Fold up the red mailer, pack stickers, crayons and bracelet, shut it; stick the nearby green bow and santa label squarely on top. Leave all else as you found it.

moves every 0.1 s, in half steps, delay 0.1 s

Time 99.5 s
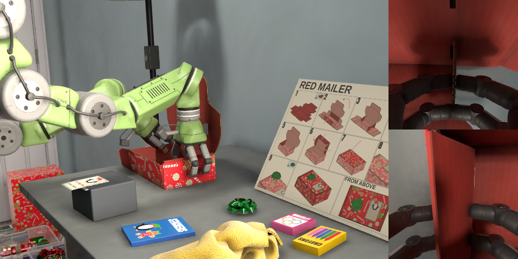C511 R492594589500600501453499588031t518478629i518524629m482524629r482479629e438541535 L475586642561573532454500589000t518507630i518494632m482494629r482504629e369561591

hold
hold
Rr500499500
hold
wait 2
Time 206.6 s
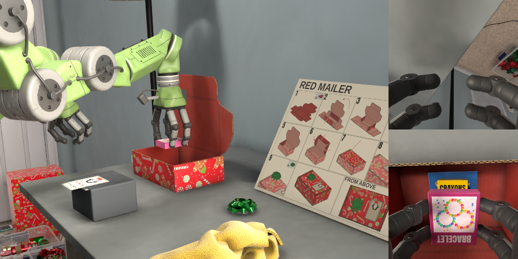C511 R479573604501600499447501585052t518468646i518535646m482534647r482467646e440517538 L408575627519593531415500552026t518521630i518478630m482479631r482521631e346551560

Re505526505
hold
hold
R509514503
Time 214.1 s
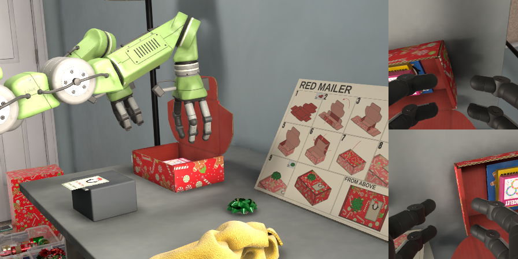C511 R494563574505600508455495589042t518472646i518529647m482529647r482471647e430522527 L451565626529595507470502595033t518525630i518476630m482475631r482524631e371545598

R500484498510446490500t500505499i500493499m500493499r500507499 L511452516497542507500
R499484496510444490500t500511497i500485496m500485496r500515496 L516450522501542506500
R502482498508444490500t500500501i500501501m500501501r500499501 L524450530503544506500
R506472499508444490500 L529450538505544503500
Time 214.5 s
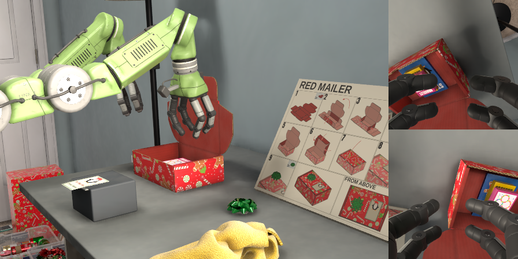C511 R495560574507598517427494568031t518476646i518523646m482522646r482477646e429526524 L453557629524597497497504600033t518525630i518475630m482475631r482524631e378534603

R519454503503444493500i500508502m500508502 L531452539505542503500
R532436507497444494500t500498500 L531452539505542503500
R538428508493444495500r500499500 L534460535504542501500
R536430510493444497500 L535470528506542501500
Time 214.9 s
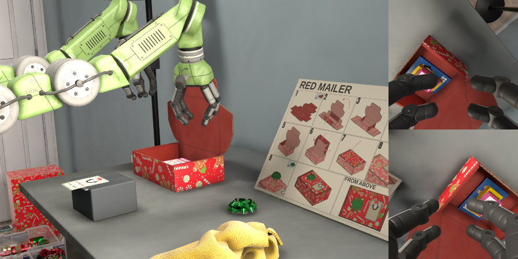C511 R498551575504597523404497529033t518476647i518524647m482524647r482476647e434521525 L460546637518598492532502595033t518525630i518475630m482475631r482524631e388522611

R535444516493444495500 L536480520506542501500
R532460523495444495500 L535488512506544499500
R530478531495444493500 L536496506506544499500
R527490540497444492500e539470538 L538500506508542499500
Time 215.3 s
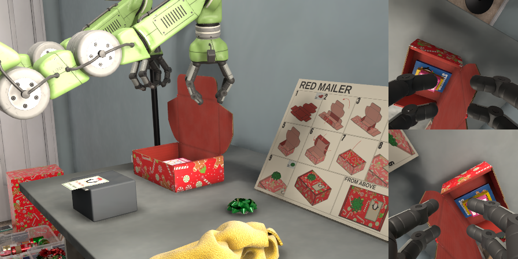C511 R506540578497598518401500488033t518476646i518524646m482524647r482475647e445507531 L467542642514598490560500580033t518525630i518475630m482475631r482524631e397514616

R526498542497444492500 L538500506508542499500
R523500541497448492500 L535500504506540499500
R515498526499468494500 L520496501504526499500
R504500510501488496500
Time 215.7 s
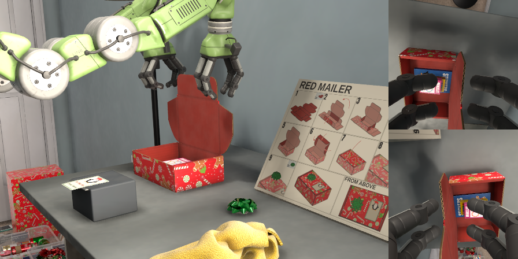C511 R512539586495599514414502450033t518476646i518525646m482524647r482475647e453501539 L476542644510599490581497558033t518525630i518475630m482475631r482524631e406512618

L495498497
hold
hold
hold
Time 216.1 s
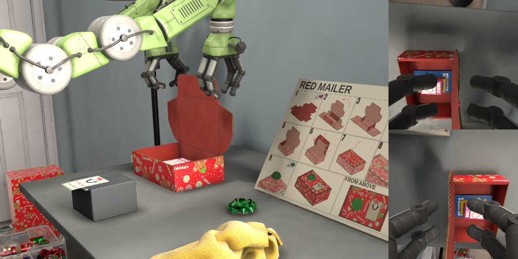C511 R513539588495599514417504445033t518476646i518525646m482524647r482475647e454501540 L477542644510599491584496554033t518525630i518475630m482475631r482524631e407512618

hold
R498500498 L498500498
R498500498 L498500498
hold
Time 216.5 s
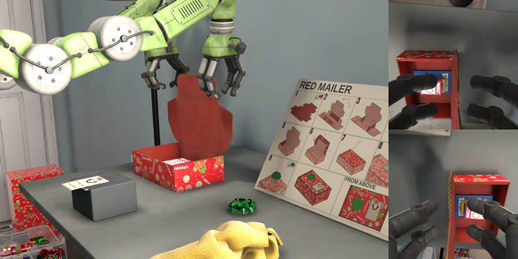C511 R513539588496599514416504445033t518476646i518525646m482524647r482475647e454502540 L477542644510599491584496555033t518525630i518475630m482475631r482524631e407512618

hold
R498498498
hold
R497508496 L498508498
R499528494 L501526496
R503542491498502502500 L505540493498502500500e506522499
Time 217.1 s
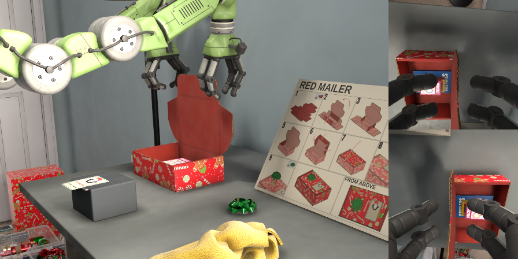C511 R514540588496599514416504445033t518476646i518525646m482524647r482475647e454502540 L477543644511599491584496555033t518525630i518475630m482475631r482524631e407513618

R504546489 L507546491e504516497
R503542491t500505500i500495500m500495500r500505500 L505542493t500493500i500505500m500505500r500495500e500512498
R499536494500502500500 L501536496500500500500
R498522498t500505500m500495500r500505500 L498520498i500505500m500505500r500495500
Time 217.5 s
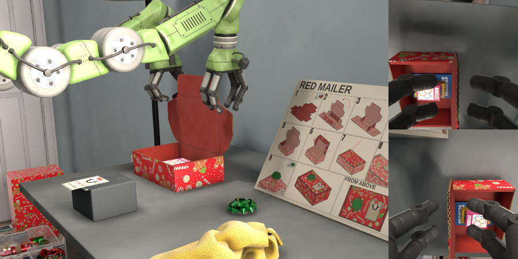C511 R515549586494599513416502446031t518477646i518524646m482523647r482476647e454508539 L479552643510599490584497554031t518523630i518476630m482476631r482524631e407517618

R496510499t500502499i500497499m500497499r500503499 L496510499t500501499i500501499m500502499r500498499
Rt500507498i500490497m500490497r500511497 Lt500498498i500506497m500506497r500494497
Rt500501500i500498500m500498500r500503500 Lt500499500i500502500m500502500r500499500
Rt500504499i500494498m500493498r500507498 Lt501500500i500503499m500503499r500497499
